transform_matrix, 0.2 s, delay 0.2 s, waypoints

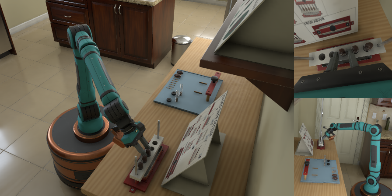R 782 -215 85, 58 17 -80, 29 -96 0, 29. Base. Camera 1278 -783 948, -52 60 -61, 75 66 1
matrix: 0.765 0.286 0.578 0.782 0.227 -0.958 0.174 -0.215 0.603 -0.002 -0.798 0.085; gripper: 0.029
base: 0.000 0.000 0.000

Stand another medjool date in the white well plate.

matrix: 0.766 0.286 0.576 0.782 0.231 -0.958 0.169 -0.214 0.600 0.004 -0.800 0.085; gripper: 0.028
